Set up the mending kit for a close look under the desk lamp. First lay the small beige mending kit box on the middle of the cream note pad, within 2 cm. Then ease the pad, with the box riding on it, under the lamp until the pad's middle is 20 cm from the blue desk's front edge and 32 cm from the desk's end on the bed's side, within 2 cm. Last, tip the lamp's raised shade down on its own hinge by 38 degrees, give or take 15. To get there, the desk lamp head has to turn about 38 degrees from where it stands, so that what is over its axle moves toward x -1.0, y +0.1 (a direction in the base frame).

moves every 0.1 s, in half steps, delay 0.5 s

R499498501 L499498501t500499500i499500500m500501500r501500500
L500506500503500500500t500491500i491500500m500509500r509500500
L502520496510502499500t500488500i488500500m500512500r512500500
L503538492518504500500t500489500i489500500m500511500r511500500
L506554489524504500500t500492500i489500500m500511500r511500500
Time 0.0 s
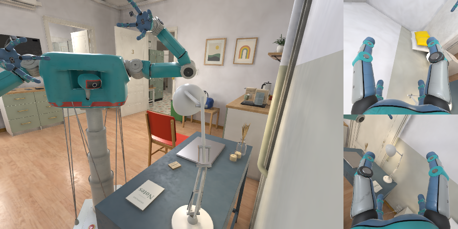C517 R373503404599506488487520403126t500427623i572500623m500572623r428500623e272551426 L461458431466506406410526535126t500573623i573500623m500427623r427500623e526507500

L506566489530504503500t500494500i490500500m500510500r510500500
L508574491532506503500t500495500i496500500m500504500r504500500
L509578495535506504500t500495500i496500500m500504500r504500500
L509580498537506505500t500500501i492500500m500508500r508500500
L510580502535506506500t500486500i471500496m500529496r529500496
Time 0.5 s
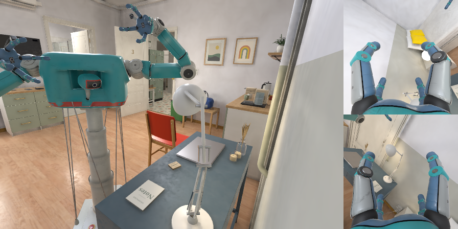C517 R373503404599506488487520403126t500427623i572500623m500572623r428500623e272552426 L462467430463518409411521540105t500559623i559500623m500441623r441500623e526509500

L510580505535504506500t500498500i500500499m500500499r500500499
L509580508535504509500t500485498i486500498m500514498r514500498
L511580512535504509500t500505499i514500501m500486501r486500501
L513580512533502511500
L515580514535500512500
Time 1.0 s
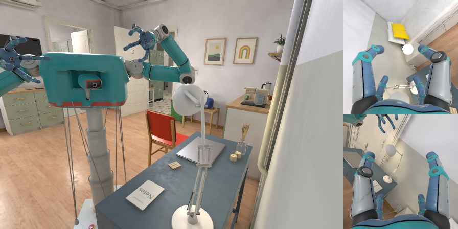C517 R373503404599506488487520403126t500427623i572500623m500572623r428500623e272551426 L464490428457544421413502549084t500552624i545500623m500455623r455500623e526519501

L516582518535498512500
L519582518533496513500
L522584518532492512500e484546533
L524588518532490512500i501500500m500499500r499500500
R501498501 L527590519531486510500
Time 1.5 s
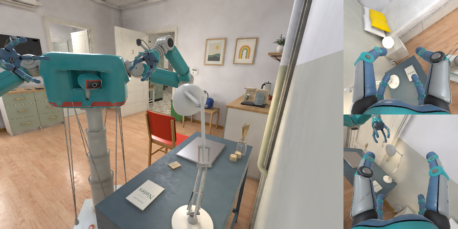C517 R373503404599506488487520403126t500427623i572500623m500572623r428500623e272552426 L467513431449562440415477548087t500551623i549500623m500451623r451500623e524529507

L529594520529482509500
L530596522529480506500
L531594520527478503500
L534594521524476500500
L535596522523476496500
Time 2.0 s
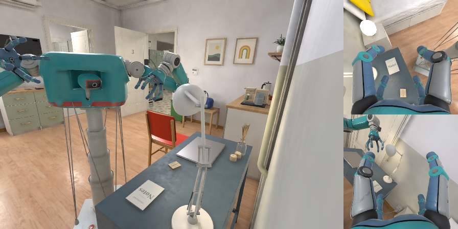C517 R373503404599506488487520403126t500427623i572500623m500572623r428500623e272551426 L474538436445571457416454530090t500552623i551500623m500449623r449500623e520541517

L534594523522476494500
L534592523519474491500e480518531
L534592523519474488500
L535592525519474486500
L535592525517474483500
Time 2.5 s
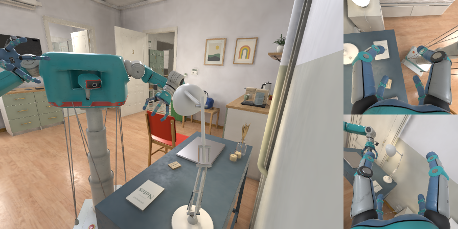C517 R373503404599506488487520403126t500427623i572500623m500572623r428500623e272551426 L483566442451580465415448500090t500552623i551500623m500449623r449500623e514546529

L535590528514474480500
L534586526511476477500
L534582523510476475500
L533576519507478472500
L532572518506480471500
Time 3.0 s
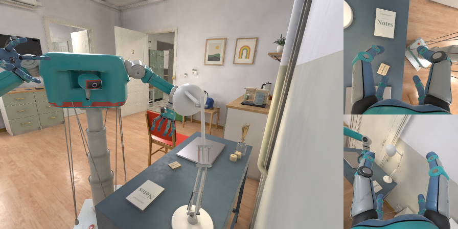C517 R373503404599506488487520403126t500427623i572500623m500572623r428500623e272552426 L493593449469590470413460470090t500552623i551500623m500449623r449500623e509550537

L526560514505482472500
L522548510502484475500
L517534504500490479500
L511522501498494483500
L506510500
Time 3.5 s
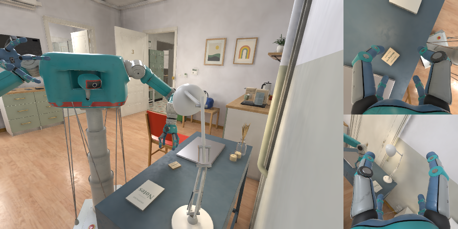C517 R373503404599506488487520403126t500427623i572500623m500572623r428500623e272552426 L503616455498597475416485448090t500552623i551500623m500449623r449500623e503557540

L501502501499498496500
hold
L500498500500500500500
hold
hold
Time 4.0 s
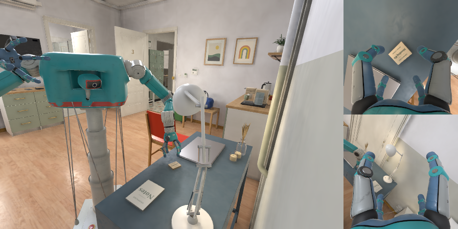C517 R373503404599506488487520403126t500427623i572500623m500572623r428500623e272552426 L507626456517596476419499441090t500552623i551500623m500449623r449500623e498562541

hold
hold
L501496501
hold
hold
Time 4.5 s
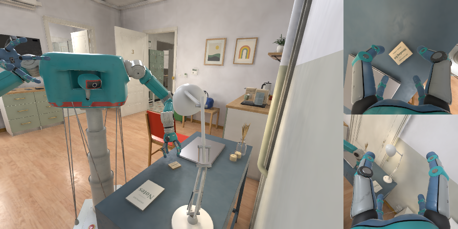C517 R373503404599506488487520403126t500427623i572500623m500572623r428500623e272552426 L507626456517596476420500440090t500552623i551500623m500449623r449500623e498562540

Li503500500r502500500
Li507500501r518500500
Li517500498r509500504
Li518500496r518500499
Li517500496r520500496
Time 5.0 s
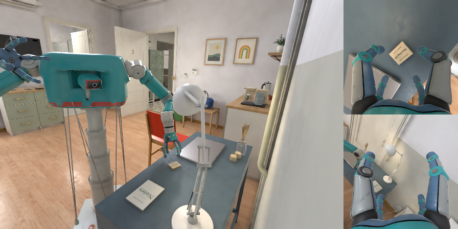C517 R373503404599506488487520403126t500427623i572500623m500572623r428500623e272552426 L508625456517596476420500440090t500552623i551500623m500449623r449500623e498562541

Li513500496r520500496
Li509500498r519500494
Li508500497r518500492
Li507500497r518500491
Li507500497r517500490
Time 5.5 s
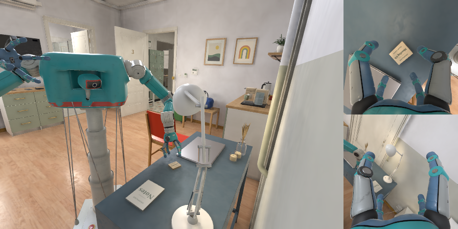C517 R373503404599506488487520403126t500427623i572500623m500572623r428500623e272552426 L508625456517596476420500440090t500552623i570500621m500449623r467500624e498562541

Li506500497r515500488
Li505500498r514500487
Lr513500486
Lr511500486
L501508499r510500485
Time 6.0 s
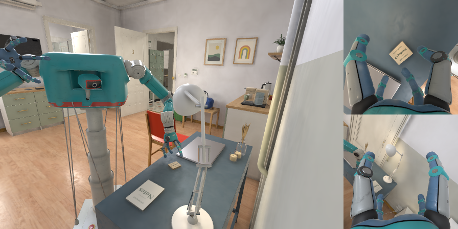C517 R373503404599506488487520403126t500427623i572500623m500572623r428500623e272552426 L508625456517596476420500440090t500552623i583500617m500449623r494500613e498562541

L504520496r508500485
L507536493500502500500r505500488
L509546492r502500490
L509548492500502500500
L508542491e497512481
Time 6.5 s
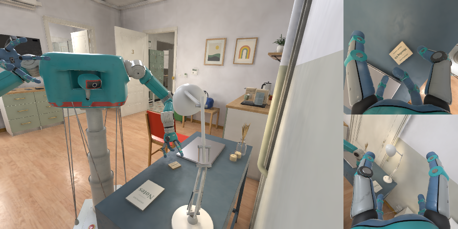C517 R373503404599506488487520403126t500427623i572500623m500572623r428500623e272552426 L508626456517596476420500440090t500552623i588500615m500449623r513500593e498562540

L505532493
L506520495
L501510499
hold
hold
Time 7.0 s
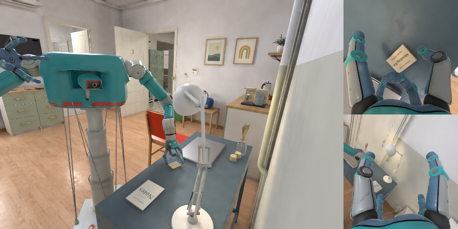C517 R373503404599506488487520403126t500427623i572500623m500572623r428500623e272552426 L510638454517596476419500442090t500552623i588500615m500449623r517500579e496566536

Lt500488500m500508500
Lt500485500m500517501
Lt500487500
Lm500515500
Lm500515499
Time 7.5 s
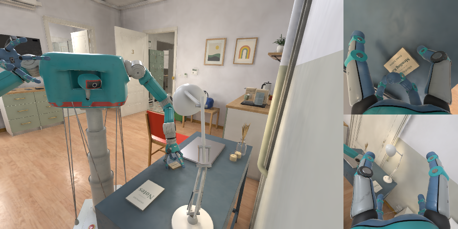C517 R373503404599506488487520403126t500427623i572500623m500572623r428500623e272552426 L511641453517596476419500442090t500552623i588500615m500449623r517500579e495567535

Lt500498500m500514498
Lt500496500m500516497
Lt500493499m500517496
Lt500490498m500518495
Lt500486497m500519493
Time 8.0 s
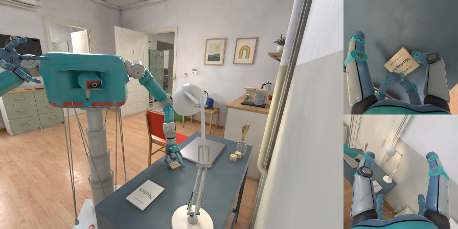C517 R373503404599506488487520403126t500427623i572500623m500572623r428500623e272552426 L511641453517596476419500442059t500538623i588500615m500466624r517500579e495567535

Lt500483495m500519493
Lt500480494
L500494500
L499482499
L496466496500498500500
L488448484500492500500
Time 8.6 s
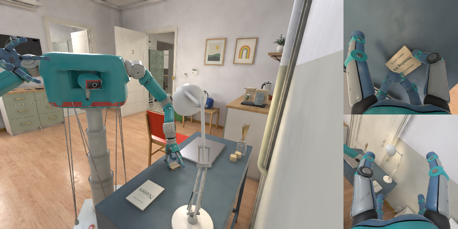C517 R373503404599506488487520403126t500427623i572500623m500572623r428500623e272552426 L511641453517596476419500442056t500540624i588500615m500470624r517500579e495567535

L479438468499486499500
L464444447499480499500
L449458427499478499500e485536428
L441476418499478499500e476540412
L439490415499478499500e462542406
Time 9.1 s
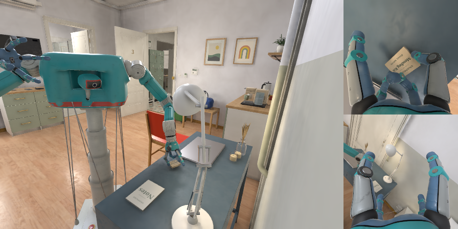C517 R373503404599506488487520403126t500427623i572500623m500572623r428500623e272552426 L509635451518596477420500440056t500537623i588500615m500468625r517500579e496567534

L436498415499478499500e454538402
L436498415499478499500e452530401
L437498414497476497500e435528403
L439498415497478497500e409528407
L442498423499480499500e402520416
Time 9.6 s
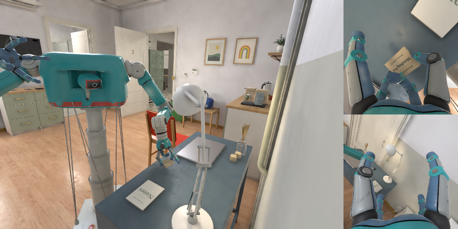C517 R373503404599506488487520403126t500427623i572500623m500572623r428500623e272551426 L496626432523595480434500425056t500537623i588500615m500468625r517500579e490576515

L449496433499482499500e411510427
L461496449499486499500e427502445
L474498464499490499500e446498463
L486498481
hold
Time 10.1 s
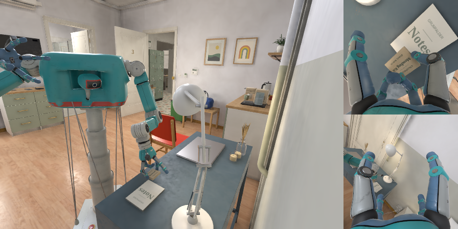C517 R373503404599506488487520403126t500427623i572500623m500572623r428500623e272551426 L479626409529595484451500413056t500537623i588500615m500468625r517500579e470584489

hold
hold
hold
L500502500500496500500
L503508500500492500500e482500497
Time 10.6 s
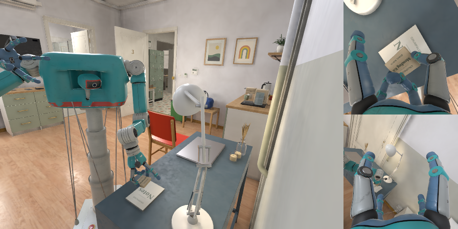C517 R373503404599506488487520403126t500427623i572500623m500572623r428500623e272551426 L473626400531594486458500409056t500537623i588500615m500468625r517500579e458583480

L503516500499488501500e473500494
L503520500500484500500e475500493
L504524499500480500500e471498488
L507528499499478499500e468496485
L507530499499484499500e479496489
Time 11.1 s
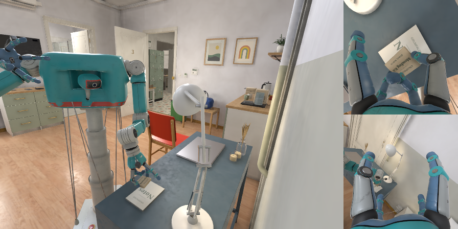C517 R373503404599506488487520403126t500427623i572500623m500572623r428500623e272551426 L473627400531594487461500408056t500537623i588500615m500468625r517500579e457583479

L509530498500492500500e488496489
L510526499e489496491
L507518499e490498495
L503506500
hold
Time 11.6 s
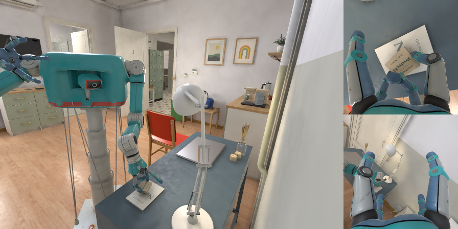C517 R373503404599506488487520403126t500427623i572500623m500572623r428500623e272551426 L474635400533594492476500403056t500537623i588500615m500468625r517500579e450583476

hold
hold
Lt500520501m500481501
Lt500525499m500479501
Lt500533496m500479501
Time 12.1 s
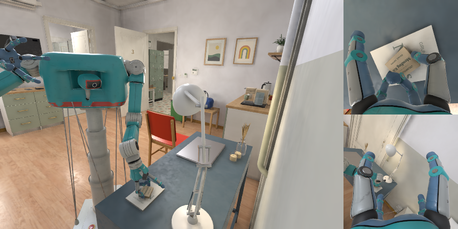C517 R373503404599506488487520403126t500427623i572500623m500572623r428500623e272552426 L476640399533594493478500403056t500537623i588500615m500468625r517500579e448582475

Lt500518498m500478498
Lt500507501m500481497
Lt500502502m500485497
Lm500492498
hold
hold
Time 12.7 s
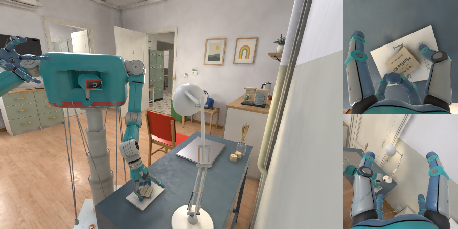C517 R373503404599506488487520403126t500427623i572500623m500572623r428500623e272552426 L476640400532594493478500403102t500564621i588500615m500449626r517500579e448582475

L492494499500498500500
L485490498500494500500
L475488496500492500500
L469490495500492500500
L465494494500490500500
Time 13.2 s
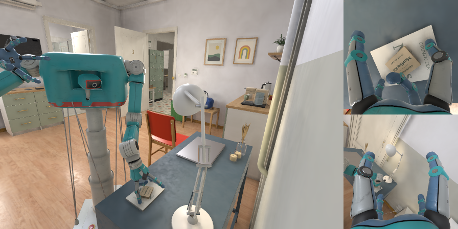C517 R373503404599506488487520403126t500427623i572500623m500572623r428500623e272552426 L476640400533594493478500403123t500569623i588500615m500432623r517500579e448582475

L466498495500490500500
L473508497500492500500
L482518497
L500518500500498500500
L513512502
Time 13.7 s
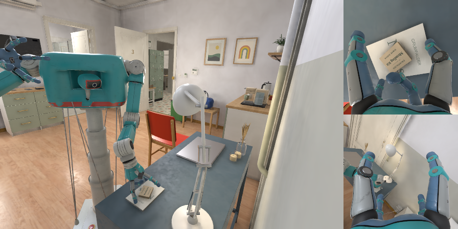C517 R373503404599506488487520403126t500427623i572500623m500572623r428500623e272552426 L469638398533594495485500401124t500569623i588500615m500432623r517500579e443581473

L519504507
L525498513
L530498519
L537498524t500503500
L542496527t500505499
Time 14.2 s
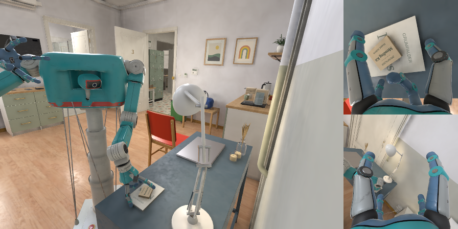C517 R373503404599506488487520403126t500427623i572500623m500572623r428500623e272552426 L466642398533594497489501401124t500569623i588500615m500432623r517500579e442580471

L548498530
L549498531t500501500e507508523
L549498531t500497501e506508522
L548496530
L548496530500500500500t500496501
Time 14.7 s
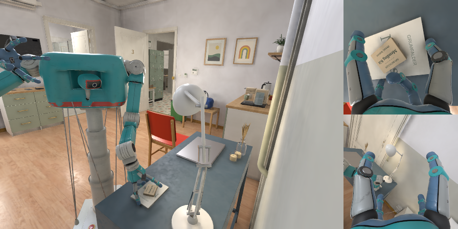C517 R373503404599506488487520403126t500427623i572500623m500572623r428500623e272552426 L475642403533594497489500401126t500572622i588500615m500432623r517500579e445582475

L548498530t500498501
L548498530
L546498528t500502500
L542498527t500504499
L537498524501500501500t500506498
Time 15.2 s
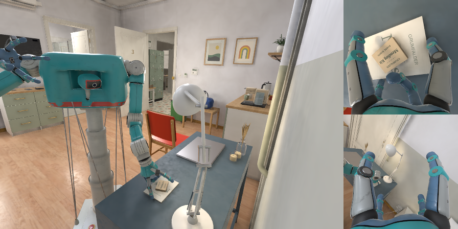C517 R373503404599506488487520403126t500427623i572500623m500572623r428500623e272552426 L488642411533594496489500401126t500572623i588500615m500432623r517500579e449585481

L530496519t500504498
L522496515t500496500
L515498511t500493502
Lt500490502
Lt500492502
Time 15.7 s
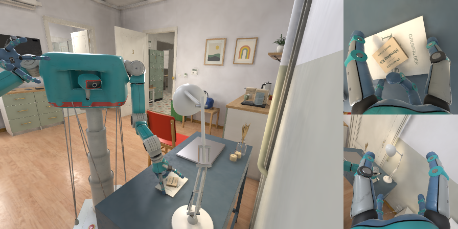C517 R373503404599506488487520403126t500427623i572500623m500572623r428500623e272552426 L500642418532595497489500401126t500575622i588500615m500432623r517500579e454586486

Lt500495502
Lt500500502
L499494501t500496501i481500508m500505500r490500521
L493476501t500492500i473500508m500512500r459500544
L483452496499500499500t500494499m500512500e496500504
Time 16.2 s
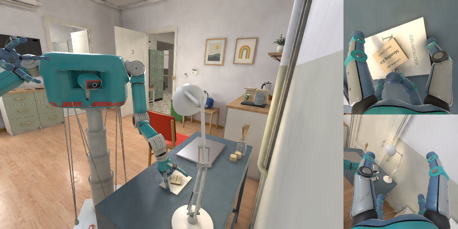C517 R373503404599506488487520403126t500427623i572500623m500572623r428500623e272552426 L504642420532595497489500401124t500569623i588500615m500432623r517500579e456586487

L471430483495508491500i483500502m500512500e488502505
L465418470493514483500i487500500m500512500e481502503
L460412461490518477500i487500500m500512500e480502499
L457410458487522474500i487500500m500512500e483500496
L456410456489522472500i487500500m500512500e488498492
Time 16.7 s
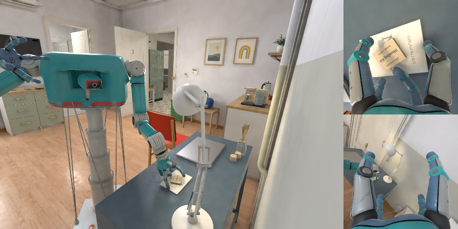C517 R373503404599506488487520403126t500427623i572500623m500572623r428500623e272551426 L502637419532595496489500401108t500563624i565500623m500441623r492500616e455586488

L457410455489522472500i487500500m500512500e494496487
L457410455487522474500i488500500m500512500e495496483
L457410455487522474500i488500500m500512500e498494480
L459408456487522474500i488500500m500512500e503492476
L460408458487522474500i488500500m500505500e505492472
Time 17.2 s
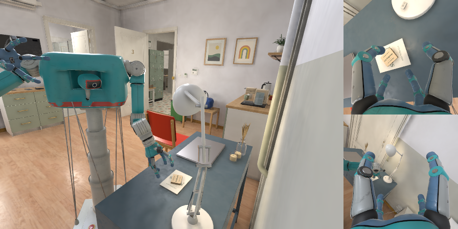C517 R373503404599506488487520403126t500427623i572500623m500572623r428500623e272551426 L491613408550584480471495405092t500563623i547500623m500458623r477500623e450586487

L463408461489522472500i495500500m500505500e506490471
L466404461489522472500i495500500e512488468
L470400466487522474500t500484500i491500497m500510496r509500496e516486467
L475400472487520477500t500467498i472500486m500528485r528500485e518484466
L480396478491516484500t500487500i499500501m500499501r499500501e513480457
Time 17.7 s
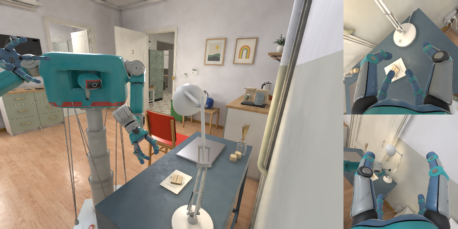C517 R373503404599506488487520403126t500427623i572500623m500572623r428500623e272552426 L480588395563566459450495414076t500563623i529500623m500474623r477500623e450585482

L484392482492514491500t500490500m500492504r491500504e507474448
L492392488493514495500t500491501e509470447
L500390494493514495500t500488500i507500502e512466444
L507390502495512494500t500487500e515462444
L509392508495512494500t500492497i490500496m500509496r509500496e516458446
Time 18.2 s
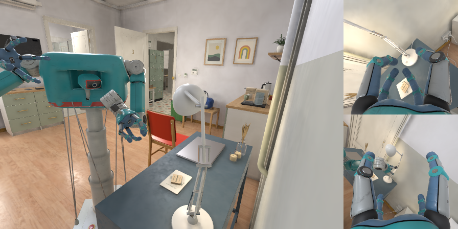C517 R373503404599506488487520403126t500427623i572500623m500572623r428500623e272552426 L473561385566547441433500425035t500539623i510500617m500491616r492500616e454580471

L519392515493512495500t500480491i471500484m500528484r528500484e510458451
L532398525495512497500t500497500i499500500m500500499r501500500
L547412538495514497500t500491498i491500496m500509496r509500496
L561426550493514495500t500506505i517500507m500484507r484500507
L573446561495512494500
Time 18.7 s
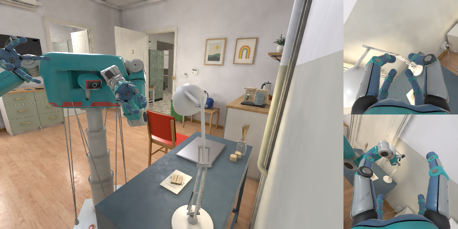C517 R373503404599506488487520403126t500427623i572500623m500572623r428500623e272552426 L473531384560540430424499434036t500527623i522500623m500478623r478500623e457570456

L578464567495512494500e559496515
L582478569493512495500i506500502e558504526
L582484569493512495500t500501500e552506529
L573488561496510496500e545504527
L559490552496508496500
